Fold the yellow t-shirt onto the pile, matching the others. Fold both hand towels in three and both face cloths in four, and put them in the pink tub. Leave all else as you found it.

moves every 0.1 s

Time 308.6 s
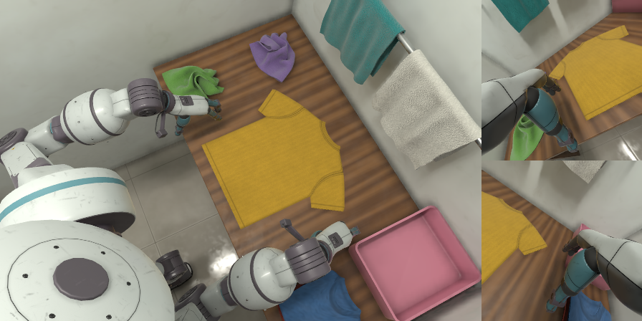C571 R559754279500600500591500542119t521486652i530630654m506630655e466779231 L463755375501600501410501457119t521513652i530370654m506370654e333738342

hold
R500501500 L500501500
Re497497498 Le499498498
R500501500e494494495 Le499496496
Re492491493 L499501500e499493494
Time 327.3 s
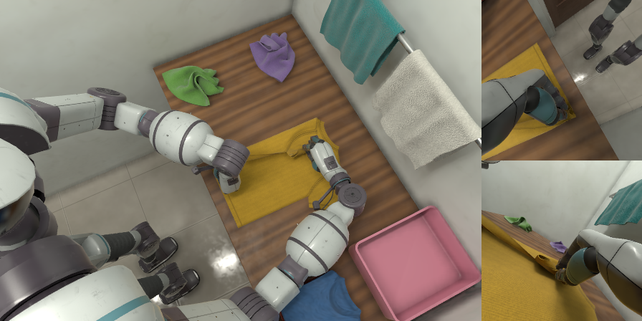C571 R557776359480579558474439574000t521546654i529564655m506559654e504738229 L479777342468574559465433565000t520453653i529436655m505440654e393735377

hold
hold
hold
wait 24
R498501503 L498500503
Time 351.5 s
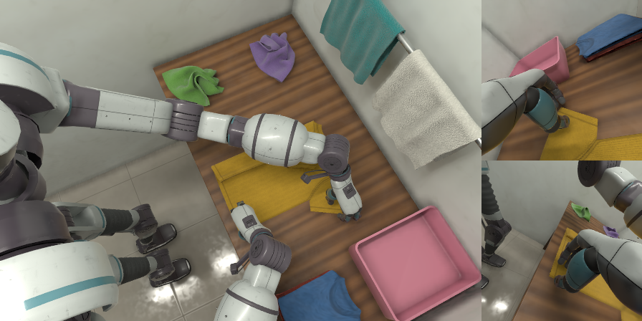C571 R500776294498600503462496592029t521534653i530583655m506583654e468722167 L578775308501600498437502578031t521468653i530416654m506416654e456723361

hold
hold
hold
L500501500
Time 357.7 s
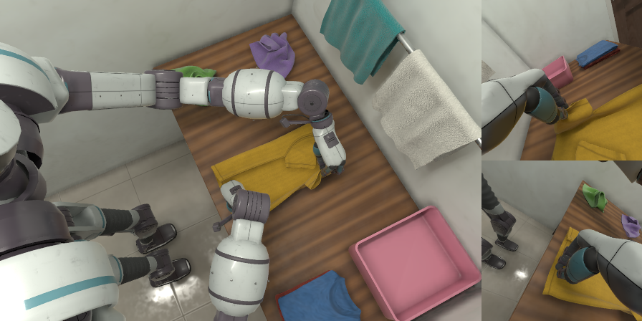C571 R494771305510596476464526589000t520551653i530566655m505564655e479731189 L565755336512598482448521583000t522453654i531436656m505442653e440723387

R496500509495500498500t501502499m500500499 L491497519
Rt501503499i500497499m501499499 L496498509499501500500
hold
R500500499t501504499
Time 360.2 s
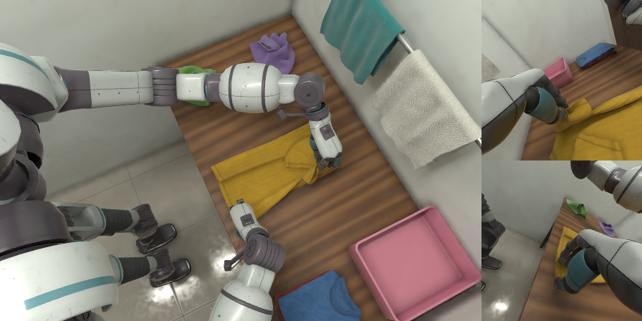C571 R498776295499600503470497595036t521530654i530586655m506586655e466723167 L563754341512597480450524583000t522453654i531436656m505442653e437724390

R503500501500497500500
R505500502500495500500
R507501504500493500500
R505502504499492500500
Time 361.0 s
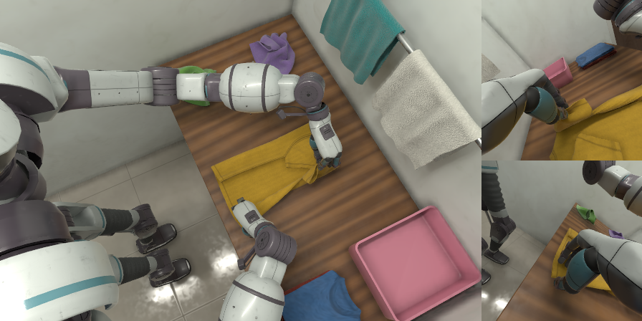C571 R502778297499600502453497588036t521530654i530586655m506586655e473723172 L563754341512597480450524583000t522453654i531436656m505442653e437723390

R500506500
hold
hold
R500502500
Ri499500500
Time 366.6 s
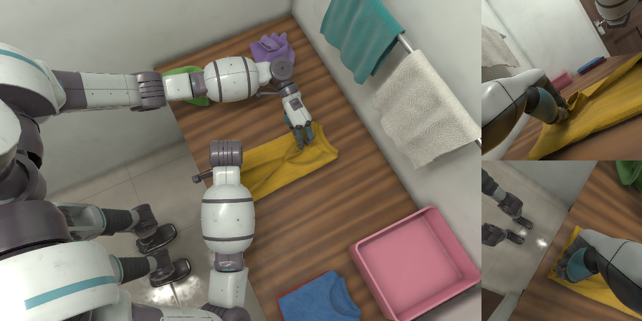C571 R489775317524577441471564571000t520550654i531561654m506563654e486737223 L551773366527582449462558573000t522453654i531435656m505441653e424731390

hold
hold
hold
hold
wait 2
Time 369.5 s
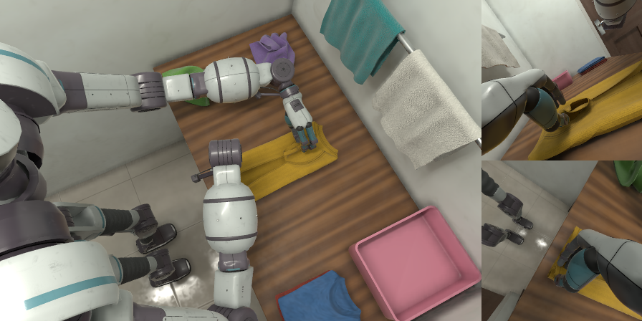C571 R488774317525577441471564571023t521536653i530579654m506580654e491734223 L552773365526582449462557573024t521464653i530419655m506420654e424732390

R499498504502500501500i500501500e509493500 L498499504
R497499508504500502500t500501500e507494499 L495500510501500501500i500501500
R495499509506500503500e503498498 L493501513502500501500
R495498509506500503500 L494498515502500501500
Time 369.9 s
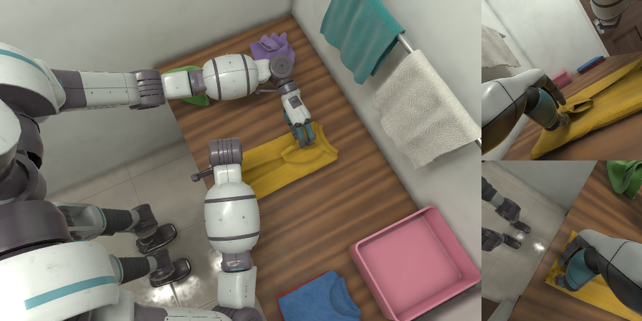C571 R487773320523581446469559575022t521537653i530579654m506579654e494732222 L550772369526583451462556574022t521463653i530421655m506420655e423731391

R496498508507500503500 L493500515502500501500
R496498509507501503500 L493499515502500501500
R496497509507501503500 L493499515503500502500
R495497508507501503500 L492498516503500502500
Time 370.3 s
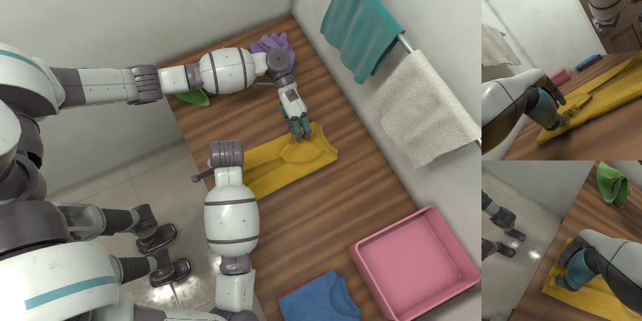C571 R485773324519586453468551580022t521537653i530579654m506579654e492733221 L547772375524585453461553575022t521463653i530421655m506420655e421730395

R495496507507501503500 L492496515504499502500
R496497506507501503500 L492495514505499503500e491494514
R496496506507501502500 L493494513505499503500e491493514
R496496506507501502500 L494492512505499502500
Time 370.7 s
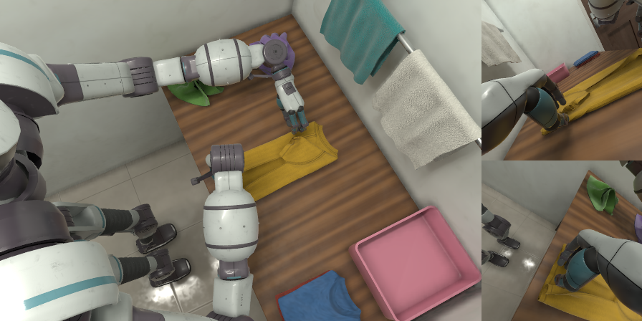C571 R483771327515591461467542585022t521537653i530579654m506579654e490733218 L544770381522589459458546578022t521463653i530421655m506420655e418727400

R496496505506501502500 L493493511504498502500
R497496504505501502500 L494493510504499502500
R498498502503501502500 L496496507
hold
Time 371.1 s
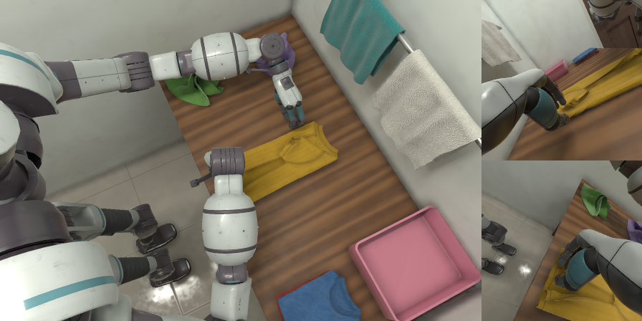C571 R481770329512594468467534588022t521537653i530579654m506579654e488734216 L541768386520591465456541580022t521463653i530421655m506420655e415726404

hold
hold
R505497491501500500500 L500497499502496502500t500502500i500498500m500499500
R510494481502500500500 L499495499503493503500t500505500i500495500m500495500
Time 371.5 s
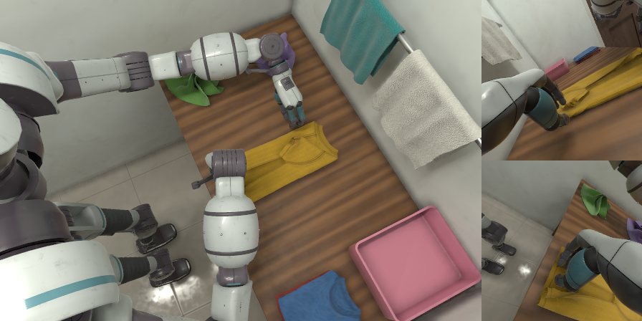C571 R483769327512594468468534588022t521537653i530579654m506579654e489734214 L541767386519592467452539579024t521464653i530420655m506420655e414726404

R514493475503500501500 L498493498504492503500t500508500i500492500m500492500
R514495473504500502500 L498494497504492503500t500508500i500492500m500492500
R515497472503500501500 L499494498504491504500
R516499471503500501500 L498495498504491504500
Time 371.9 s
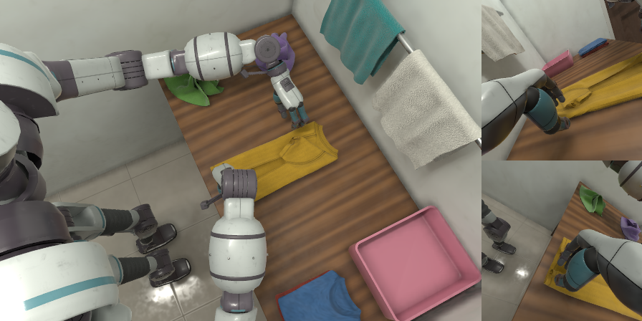C571 R489767316510596473467529590022t521537653i530579654m506579654e489729200 L541765385518595474441531574041t521472653i530411655m506411655e409726406

R517501469 L497495498504490504500m500499500
R517503467 L495495497504490504500
R515505471 L495494496504490504500
R512508477 L495495496504490504500
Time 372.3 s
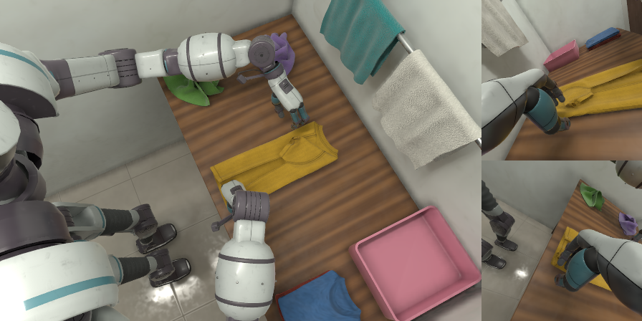C571 R495768304510596475467527590022t521537653i530579654m506579654e489722186 L539763384515597482430524567042t521473653i530411655m506411655e404726408

R508515485 L494497496505490504500
R504519493 L494497496505490504500
R498514503 L494497495505489504500
R495505510 L493497495505489504500
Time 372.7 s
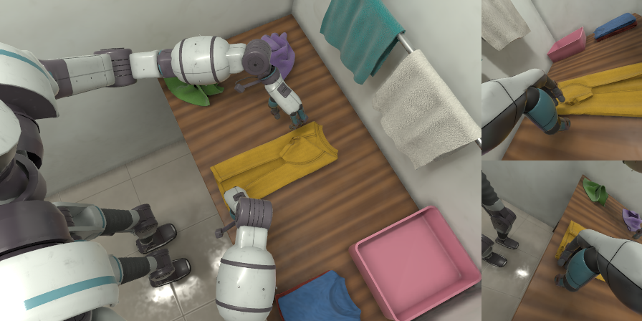C571 R496775302509596474467527590022t521537653i530579654m506579654e487721182 L536762382511599492418513555042t521473653i530411655m506411655e400727409

R494500513 L492498495504489504500
R494500514 L491500496503489504500
R493500515 L490501494502488503500
R492500516 L489500493501488502500
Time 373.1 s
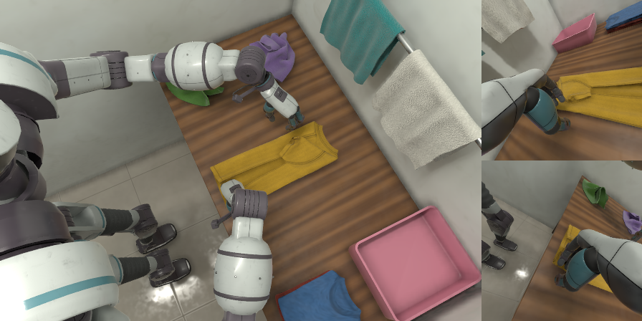C571 R494775308509596474467527590022t521537653i530579654m506579654e487724188 L532761380506600497409507541042t521473653i530411655m506411655e396728408

R492500517 L487500492501489502500
R492499517 L485500492501489502500
R492499517 L484500491501489502500
R492500516 L484501491501489502500
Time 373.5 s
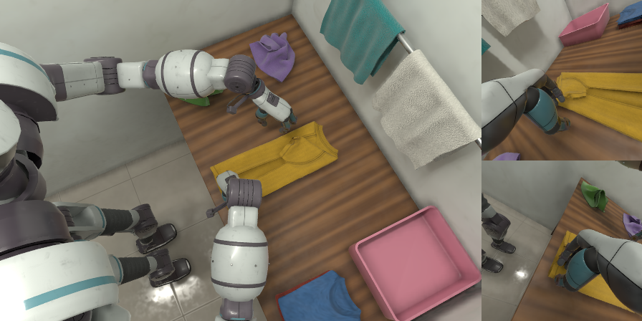C571 R491775314510596474467528590022t521537653i530579654m506579654e487728195 L526762377504600498404504527042t521473653i530411655m506411655e390732405

R493498514 L484501490501490502500
R494495511 L484501490501491502500
R494491510 L484502490501491502500
R495490508 L485503491501491502500
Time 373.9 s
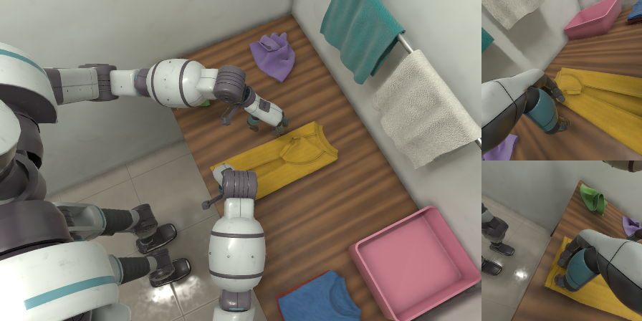C571 R488773319510596474467528590022t521537653i530579654m506579654e487730200 L519762374502600500401502513042t521473653i530411655m506411655e385735401

R497493505 L491501494500494502500
L496500498500498501500
L500500500
R500500500
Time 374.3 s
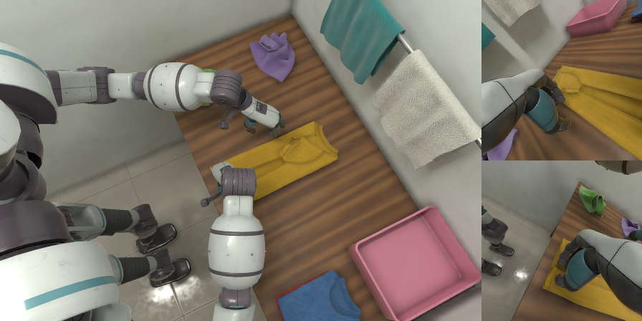C571 R487771320510596474467527590022t521537653i530579654m506579654e488730202 L516763372500600500400500508042t521473653i530411655m506411655e383736399

hold
hold
R499500500
hold
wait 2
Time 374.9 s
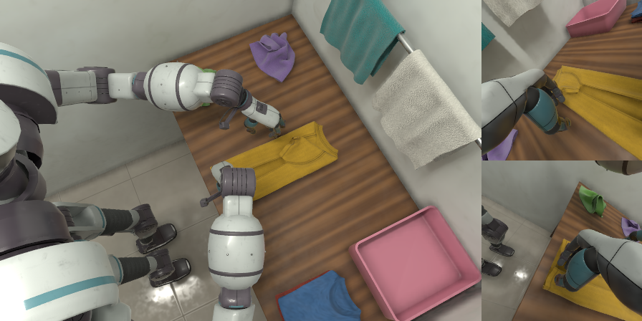C571 R487771320510596474467527590022t521537653i530579654m506579654e488730202 L517763372500600500400500508042t521473653i530411655m506411655e383736399

R501498497502504500500t500496500i500504500m500504500 L493501497
R503498494504508500500t500492500i500508500m500508500 L486501493
R503498492505511500500t500491500i500509500m500509500 L481501490500499499500
R503498492505511500500t500493500 L481501489
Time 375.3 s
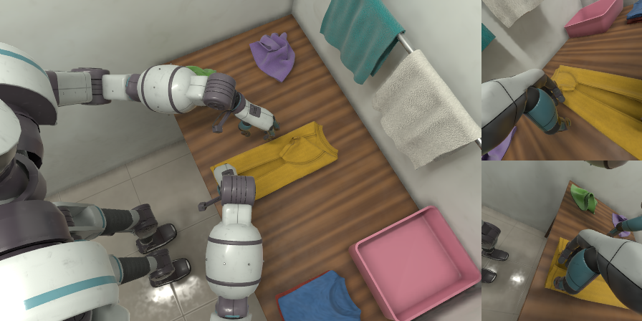C571 R488770318506597478478522595038t521529653i530587654m506587654e485730197 L511763369501600500400501508042t521473653i530411655m506411655e378737398

R503498492505511500500 L481503489
R503499493505511500500 L482504490500499500500
R504499493506512500500e481502481 L481504488
R503499493506512500500 L481504487500499499500
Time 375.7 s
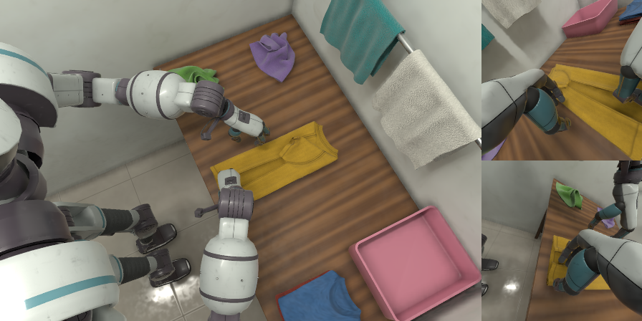C571 R489769315503599486494515599042t521527653i530589654m506589654e478730189 L503764364502600500400502506042t521473653i530411655m506411655e371738397

R502499493506513500500 L480504486
R502500494506513500500 L480504487
R502500495506513500500 L480505487500499499500
R501501495506513500500 L480507486
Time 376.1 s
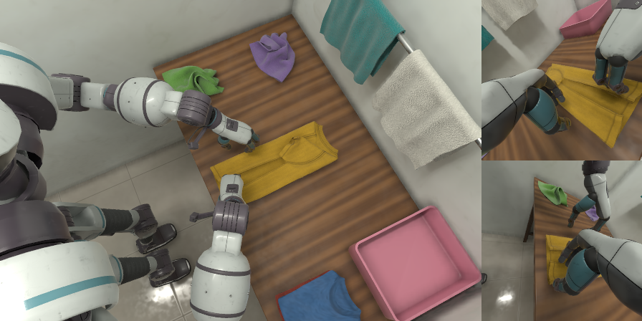C571 R490769313500600494513506599042t521527653i530589654m506589654e470731181 L495767359503600500400503505042t521473653i530411655m506411655e362739394

R500500496506514500500 L481506485
R500500498506514499500 L482506485
R500502499504514499500 L482506486500500499500
R499504500503513499500 L483507486
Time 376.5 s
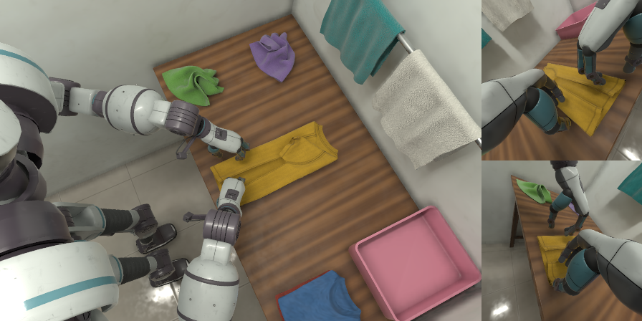C571 R490770313500600501533499594042t521527653i530589654m506589654e459733178 L487769352504600500400504505042t521473653i530411655m506411655e353739390

R498505500502513498500 L484508486
R499506500501513498500 L486508485500500499500
R499507499501512499500 L486508485
R499508500501511499500 L487508485
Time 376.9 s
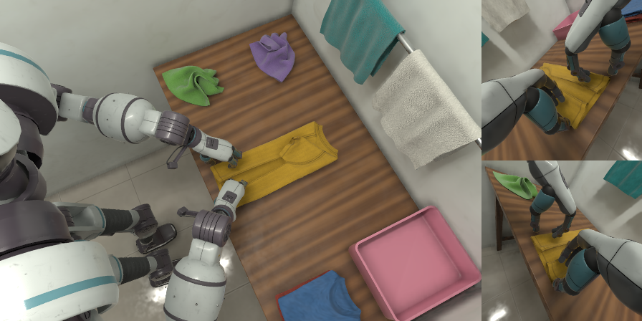C571 R490772313501600504550496587042t521527653i530589654m506589654e448737179 L481773346505600500400505505042t521473653i530411655m506411655e346739386

R499509500501511498500 L488508486
R500508500501511498500 L490507487500500499500
R499505500501507499500 L493504492
hold
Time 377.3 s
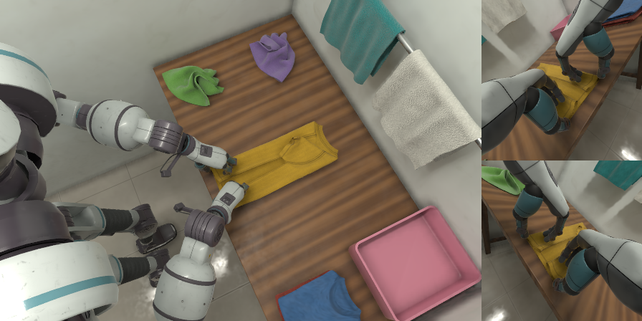C571 R489775313503600505560494580042t521527653i530589654m506589654e438741181 L477775342506600500400506505042t521473653i530411655m506411655e341740382

hold
hold
hold
hold
